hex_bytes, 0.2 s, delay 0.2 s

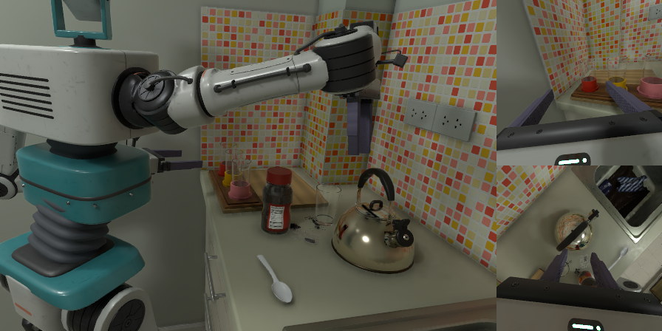R 274 194 746, 6 97 -22, -66 -12 -74, 56. L -189 338 1064, 76 12 63, 64 1 -77, 128. Base. Camera 437, 2 32 95, 100 -5 0

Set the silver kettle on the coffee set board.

8D879C8607DF816ACE8FA800800800800800800000800800800
